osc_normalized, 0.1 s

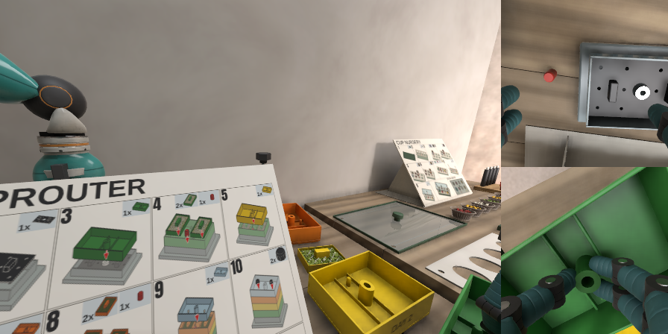R 355 -302 83, 0 0 -100, -6 100 0, 10, tips 0 -14 145, 12 12 146, -12 13 146. L 479 340 133, 1 1 -100, 49 -87 0, 113, tips 0 66 146, 12 -64 147, -12 -64 147. Base. Camera 201 4 313, 98 5 -20, 5 -100 0

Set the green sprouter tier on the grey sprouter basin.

[0.020, 0.026, 0.067, 0.001, -0.002, 0.114, 1.00, 0.000, 0.000, 0.000, 0.000, 0.000, 0.000, 0.000, 0.000, 0.000, 0.000, 0.000, 0.000, 0.000, 0.000, 0.000, -0.79, 0.000, 0.000, 0.000, 0.000, 0.000, 0.000, 0.000, 0.000, 0.000, 0.000, 0.000, 0.000]
